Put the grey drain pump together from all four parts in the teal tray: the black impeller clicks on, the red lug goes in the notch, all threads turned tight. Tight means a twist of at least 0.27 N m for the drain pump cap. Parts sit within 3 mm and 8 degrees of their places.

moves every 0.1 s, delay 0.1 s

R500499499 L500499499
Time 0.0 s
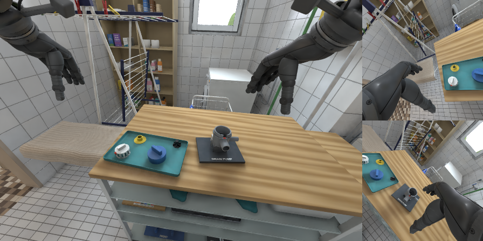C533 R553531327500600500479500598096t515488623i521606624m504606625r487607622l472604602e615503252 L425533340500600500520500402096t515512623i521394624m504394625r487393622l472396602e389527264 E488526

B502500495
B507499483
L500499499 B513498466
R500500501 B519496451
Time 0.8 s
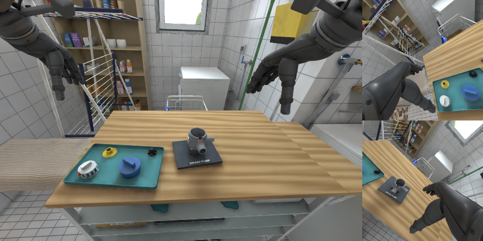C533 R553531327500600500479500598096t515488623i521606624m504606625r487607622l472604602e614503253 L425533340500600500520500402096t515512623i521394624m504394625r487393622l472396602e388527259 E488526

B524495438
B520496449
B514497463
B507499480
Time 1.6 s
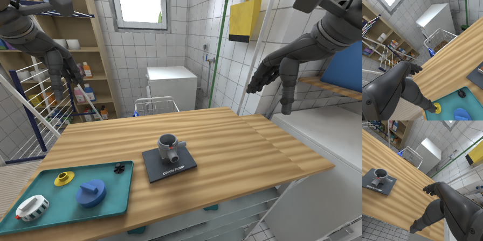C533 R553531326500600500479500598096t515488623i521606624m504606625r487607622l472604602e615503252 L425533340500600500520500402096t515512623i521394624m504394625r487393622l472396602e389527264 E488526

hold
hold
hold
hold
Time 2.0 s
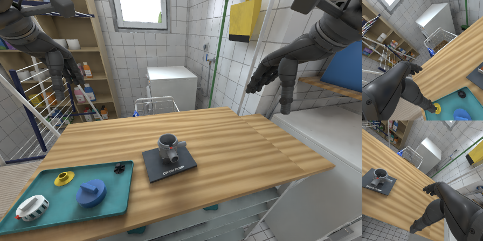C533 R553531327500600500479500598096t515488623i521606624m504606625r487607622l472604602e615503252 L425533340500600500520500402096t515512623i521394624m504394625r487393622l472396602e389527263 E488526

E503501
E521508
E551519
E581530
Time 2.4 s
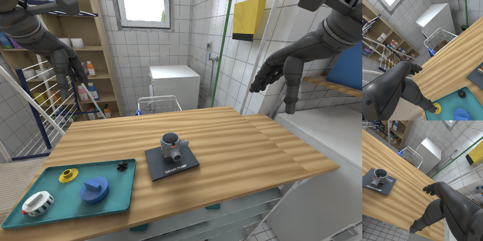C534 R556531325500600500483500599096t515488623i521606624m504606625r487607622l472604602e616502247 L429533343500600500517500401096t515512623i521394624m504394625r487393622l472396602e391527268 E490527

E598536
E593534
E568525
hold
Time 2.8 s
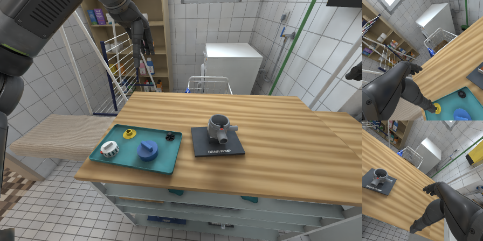C542 R588528299500600500520500598096t515488623i521606624m504606625r487607622l472604602e615499206 L477530362500600500480500402096t515512623i521394624m504394625r487393622l472396602e413524306 E512534

hold
hold
hold
hold
L499499499
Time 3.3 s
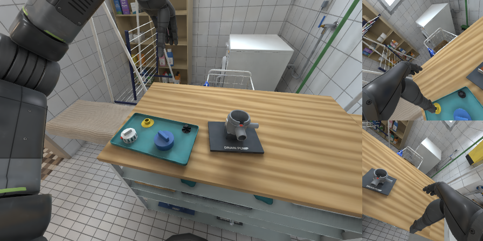C544 R594527291500600500529500596096t515488623i521606624m504606625r487607622l472604602e613499196 L489529364500600500471500404096t515512623i521394624m504394625r487393622l472396602e421523314 E517536

hold
Lm500503500
Li498500500m500520498r500513502l500503502
Li496500500m500547483r500546492l502524507
Li495500500m502555459r502560468l506556494
Lm502537455r503547450l507560465
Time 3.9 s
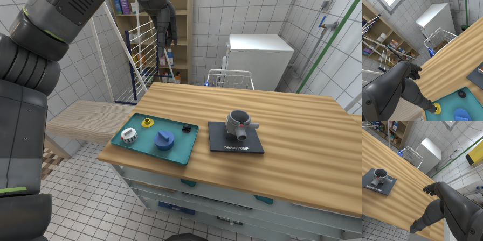C544 R594527291500600500529500596096t515488623i521606624m504606625r487607622l472604602e613499196 L489529364500600500471500404084t515512623i518395624m504432615r487428619l473413609e421523314 E517536

Li498500500m502513469r502519456l504535454
Lr501503477l501507468
Ll500499487
Lt500499500i500501500r500500498l501499495
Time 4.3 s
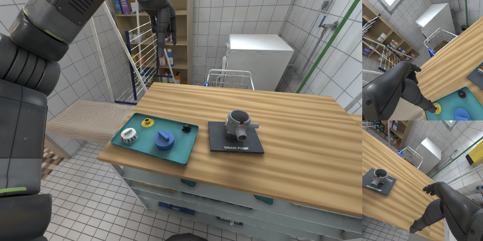C544 R594527291500600500529500596096t515488623i521606624m504606625r487607622l472604602e613499196 L489529364500600500471500404072t515512623i515395624m506456575r490460568l478461563e421523314 E517536

L501509497t500494502i500507502r500500499
L503522496500501500500t500489501i500512501
L506541494501503500500t500485501i500515501
L508555492501504499500i500511500
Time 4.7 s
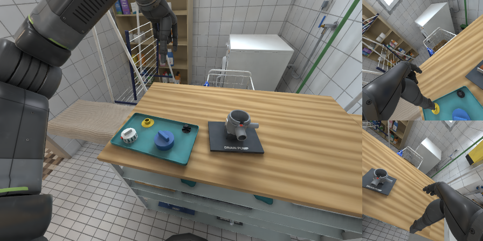C544 R594527291500600500529500596096t515488623i521606624m504606625r487607622l472604602e613499196 L490535364500600500470500405058t515503625i515405626m506456575r490460566l479461560e419526315 E517536

L510566490501504499500t500490500i500511500e483532502
L510567489501504499500t500489500i500512500
L511567489501504500500t500489500i500510500
L511568489501504500500t500491500i500505500
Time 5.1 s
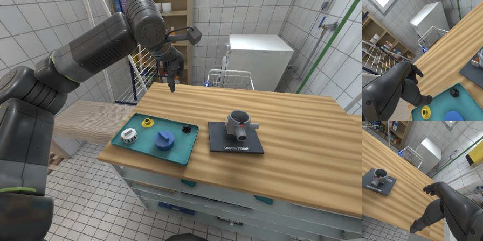C544 R594528291500600500529500596096t515488623i521606624m504606625r487607622l472604602e613499196 L494562360501600502465502406035t515489625i515421626m506456575r490460566l479461560e413538316 E517536

L511566490501504499500t500495499i500507499m500500499r500500499l500500499e493530500
L511565490501504499500t500503500i500501500e496528500
L510555489t500499500
L510542490
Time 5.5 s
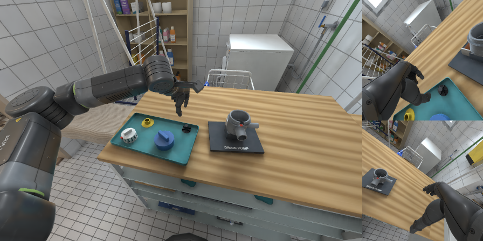C544 R594527291500600500529500596096t515488623i521606624m504606625r487607622l472604602e613499196 L499588356501600503460503408029t515485624i515426625m506456574r490460566l479461559e411550316 E517536

L507523493500501499500r500500501
Ll500500501
hold
hold
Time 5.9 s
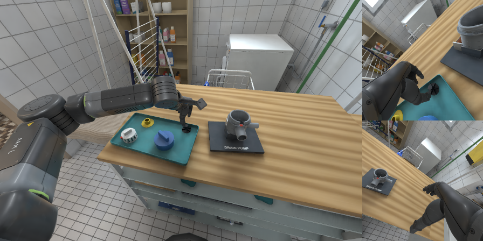C544 R594527291500600500529500596096t515488623i521606624m504606625r487607622l472604602e613499196 L501597354502600503459503409027t515482625i515425626m506456574r490460566l479461560e412556316 E517536

hold
hold
L499498499
L498498499
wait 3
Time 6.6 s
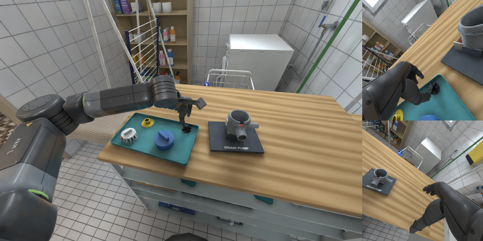C544 R594527291500600500529500596096t515488623i521606624m504606625r487607622l472604602e613499196 L501597354502600503459503409027t515482625i515425626m506456574r490460566l479461560e412556316 E517536

L500507499501500501500t500496500i500504500
L501515499t500495500i500505500
L501520499t500495500i500505500
L500517500t500495500i500506500
L499513499t499496500i499505500m500500501
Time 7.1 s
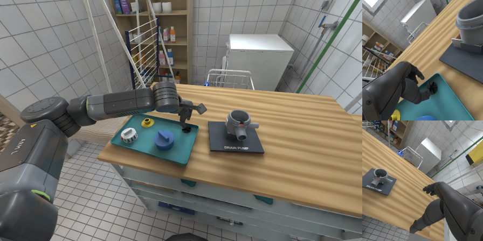C544 R594527291500600500529500596096t515488623i521606624m504606625r487607622l472604602e613499196 L501602354501600504459504409020t515478625i516429626m506456574r490460566l479461560e412558316 E517536

L499508499t500496500i500506500
Lt500495500i500506500
Lt500495500i500506500
Lt500495500i501506500
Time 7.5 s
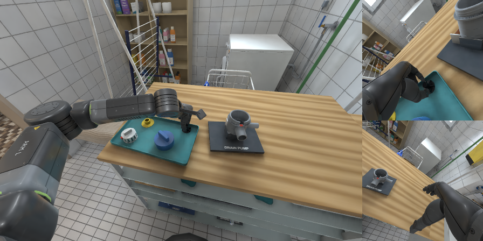C544 R594527291500600500529500596096t515488623i521606624m504606625r487607622l472604602e613499196 L501606354501600504459504409011t515473625i515436626m506456575r490460566l479461560e412560316 E517536

Lt500495500i501506500
Lt500495500i501507500
Lt500495498i500506498m500500499r500500499l500500499
Lt501490496i502511495m500500497r500500497l500500497
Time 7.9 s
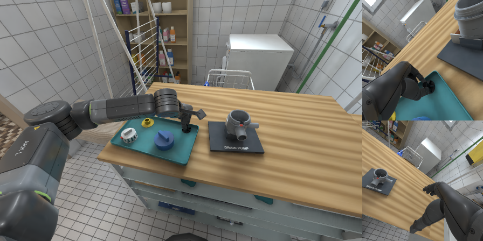C544 R594527291500600500529500596096t515488623i521606624m504606625r487607622l472604602e613499196 L501606354501600504459504409005t515469625i516441627m506456575r490460566l479461560e412560316 E517536

Lt501485494i502514493l501500497
Lt501485495i502513495m500500497r500500497
Lm500500497r500500497l501499497
Lm500500497r500500497
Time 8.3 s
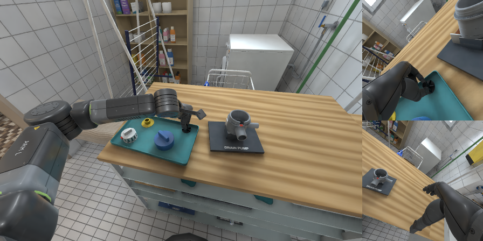C544 R594527291500600500529500596096t515488623i521606624m504606625r487607622l472604602e613499196 L501606354501600504459504409004t515468624i516443625m506456572r490460564l479461557e412560316 E517536

L501492499i502514495m500500497r500500497l500500498
L502480499500499500500m500500497r500500497l500500498e505488503
L506463498500498500500e508480505
L509448497501497500500m500500497r500499497l500499498e512474506
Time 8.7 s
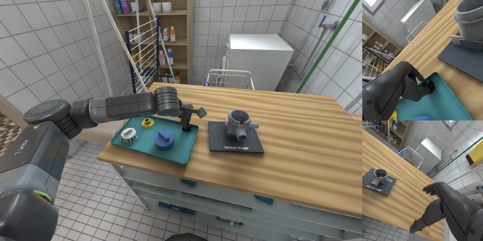C544 R594527291500600500529500596096t515488623i521606624m504606625r487607622l472604602e613499196 L502603354501600503459503409004t515468624i516442625m507456568r490460560l479460554e413559316 E517536

L518441494501496500500e523472509
L528442492500494500500m500500497l500499498e535470511
L541452489499492500500r499499499e549471512
L552464487500491500500
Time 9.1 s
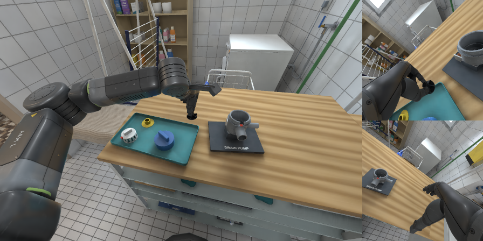C544 R594527291500600500529500596096t515488623i521606624m504606625r487607622l472604602e613499196 L509582352501600504465504406004t515468624i516442625m507456565r491459557l478459552e421548320 E517536

L559474485500490500500
L562479484501489500500t502486496m500499499r500498499
L561484484501489500500e572482494
L558491484501489500500e570485488
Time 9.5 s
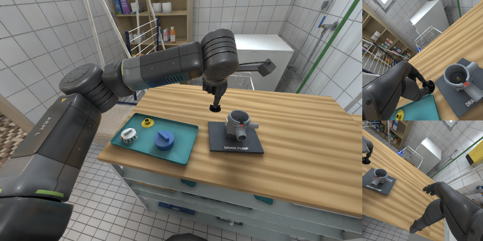C544 R594528291500600500529500596096t515488623i521606624m504606625r487607622l472604602e613499196 L531570347500600504478503403004t515468624i516442625m507455563r490458556l478459551e447539322 E517536

L545501488500491500500
L526514493500494499500
L508519498501497499500
L500512499
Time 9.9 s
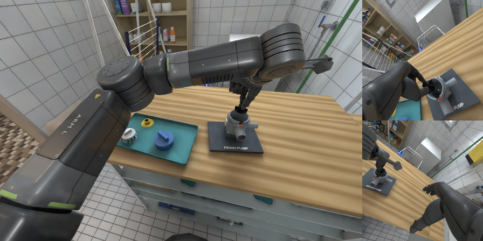C544 R594528291500600500529500596096t515488623i521606624m504606625r487607622l472604602e612499196 L549571343499600504490504401004t516468624i516442625m507455563r490457556l478459551e468537319 E517536

hold
hold
hold
hold
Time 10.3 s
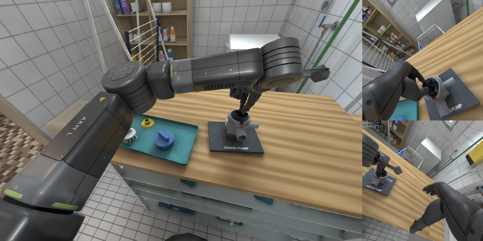C544 R594527291500600500529500596096t515488623i521606624m504606625r487607622l472604602e613499196 L550574342500600505491504400004t516468624i516442625m507455563r490457556l478459551e469538319 E517536

L498505501499500499500
L496512501
L496519500
L498521499499500500500
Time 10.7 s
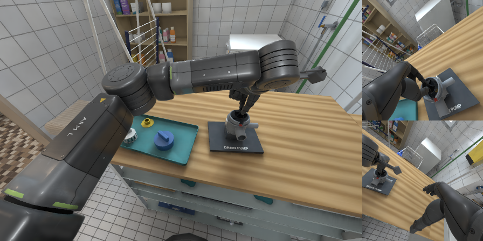C544 R594528291500600500529500596096t515488623i521606624m504606625r487607622l472604602e612499196 L550576343500600504491504400004t516468624i516442625m507455563r490457556l478459551e468540319 E517536

L499521499
L499520499
L499516499
L498511499e501502500
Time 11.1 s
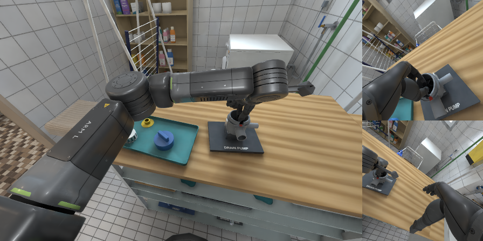C544 R594528291500600500529500596096t515488623i521606624m504606625r487607622l472604602e613499196 L550585342500600503491503400004t516468624i516442625m507455563r490457556l478459551e468545320 E517536

L498505500e500499500
hold
hold
L499498499t500493498i501507498
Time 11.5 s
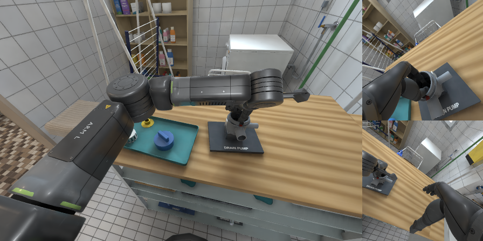C544 R594528291500600500529500596096t515488623i521606624m504606625r487607622l472604602e613499196 L550588342500600503491503400004t516467624i516442625m507455563r490457556l478459551e468546320 E517536

Lt499500500i500501500
L499497499t500501500i500499500
L499497499t500502500i500499500
L499496499t500502500i500498500
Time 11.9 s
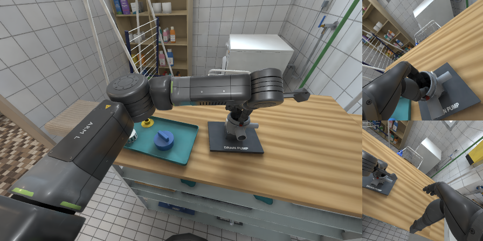C544 R594528291500600500529500596096t515488623i521606624m504606625r487607622l472604602e613499196 L550588342500600503491503400006t516468624i516441626m507455563r490457556l478459551e467546320 E517536

L499495499t500503500i500497500
L499486499500503500500t500511500i499488499m500502503r500502504l500500502
L498477499500506500500t499518500i499481499m500501504l500501503
L496477497500511501500t499521500i499473499m500501507r500502507l501502506
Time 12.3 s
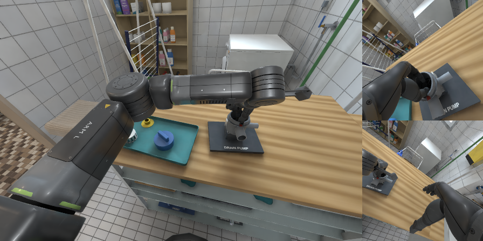C544 R594528291500600500529500596096t515488623i521606624m504606625r487607622l472604602e613499196 L550586342500600503490503401010t516472624i516438625m507455563r490457557l478459551e467545320 E517536

L494484494498516502500t499514500i500480499m500500506l500501504
L493492491497520504500t498513500i500485499m499500506r500500504l500500503
L492496491497522504500t499504500i500501500r500500502l500500502
L493498490498523504500t500498500i500506501m500500503r500500502
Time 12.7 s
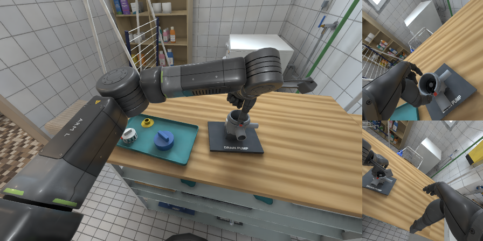C544 R594528291500600500529500596096t515488623i521606624m504606625r487607622l472604602e613499196 L548579340498600501470500405042t515491624i515411624m506456571r490459563l478460557e463542321 E517536

L493499490498522504500t500496500i500507501l500500501e484501503
L493505490499520504500i500504501r500500501l501500501e488501502
L494511492499517504500
L496518495499510503500
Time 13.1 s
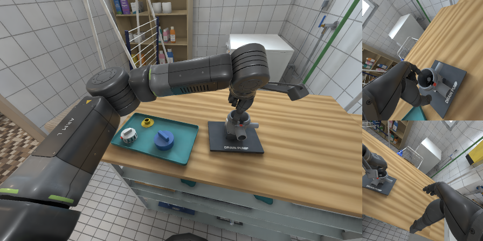C544 R594527291500600500529500596096t515488623i521606624m504606625r487607622l472604602e613499196 L546579337492600500443495418037t515489624i515417625m506456574r490459565l478460558e457542322 E517536

L497522498499504501500
L499520499
L499517500
L498519499
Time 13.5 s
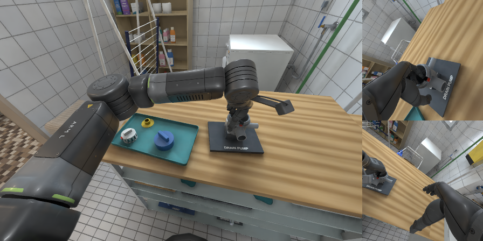C544 R594528291500600500529500596096t515488623i521606624m504606625r487607622l472604602e613499196 L545587336490599501436494424036t514489624i515419625m506456574r490459566l479460559e455547323 E517536

L497522499
L497523499i502498501
Li502498501
hold
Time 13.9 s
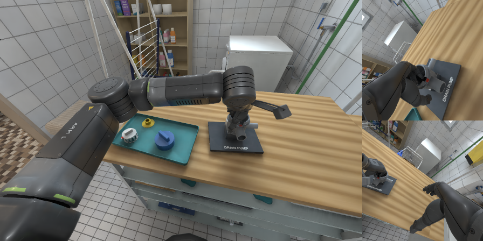C543 R594528292500600500529500596096t515488623i521606624m504606625r487607622l472604602e613499197 L546588337493600504436499423036t515488624i513420624m506456574r490459566l479460559e455549324 E517536

Li503497502
hold
L496514500i504496502
L497502500i504495502
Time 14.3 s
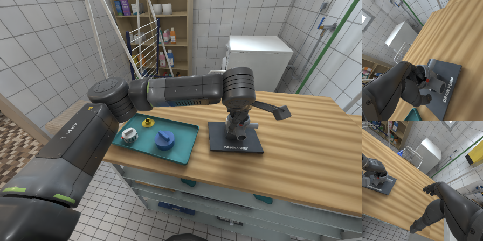C543 R595528292500600500529500596096t515488623i521606624m504606625r487607622l472604602e613499197 L546588337494600505436500423035t515488624i513420624m506456574r490459566l479460559e455549324 E517536

L498485501i504496502
L499467500e507476497
L492454502499498501500i499500500
L478456505500493500500i498502499
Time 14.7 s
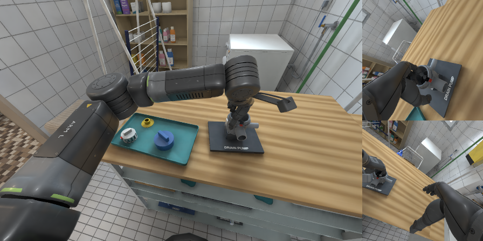C544 R594528291500600500529500596096t515488623i521606624m504606625r487607622l472604602e613499195 L545582336490599501436494423037t515488624i518415626m506456574r490459566l479460559e455544322 E517536

L460472511500488499500i498502499
L446491518500484498500
L437505522500481498500i499501500
L436509522501480498500e448507497
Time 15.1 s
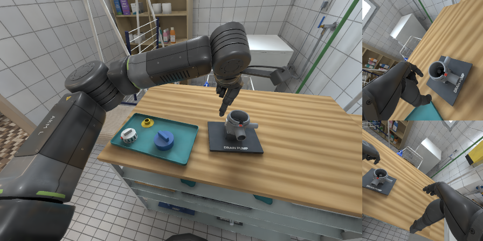C544 R594528291500600500529500596096t515488623i521606624m504606625r487607622l472604602e613499196 L531571340491600500448495415036t515488624i516418625m506456574r490459566l479460559e445539323 E517536

L436509520501479498500e449507494
L436509520501480498500e449506490
L436509520501480498500
L436509521502480498500
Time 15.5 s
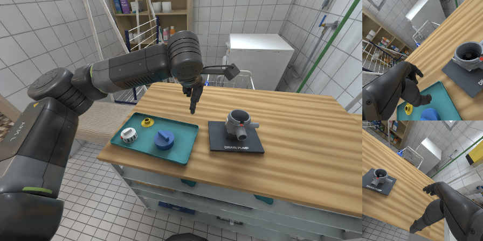C544 R594527291500600500529500596096t515488623i521606624m504606625r487607622l472604602e613499196 L506574348495600499473498404036t515488624i515418626m506456574r490459566l479460559e424542320 E517536

L435510521502480499500
L436510521502480499500
L437510520502480499500e463506480
L438513519502480499500e465506479
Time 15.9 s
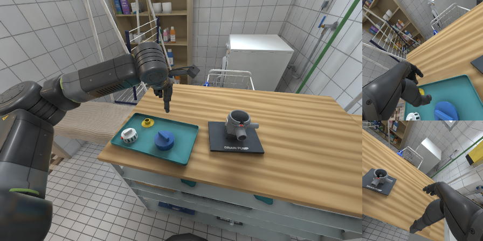C544 R594527291500600500529500596096t515488623i521606624m504606625r487607622l472604602e613499196 L481578357498600501501501400036t515488624i515418626m506456574r490459566l479460559e407546313 E517536

L446519517502483499500
L456531514501487499500
L470536510501492500500
L482535505
